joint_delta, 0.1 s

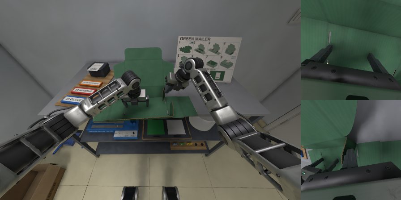R joints 46 13 -26 80 46 -92 25, 567 -96 69, 25 40 -88, 12 -92 -38, 0. L joints 51 17 -56 89 40 -98 54, 503 78 17, 22 1 -97, 3 -100 0, 110. Torso joints 417. Base. Head 0 46. Camera 119 0 452, 70 0 -72, 0 -100 0

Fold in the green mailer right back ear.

R519453473444475529509500 L492500495492501510494501 B500500500 E501499
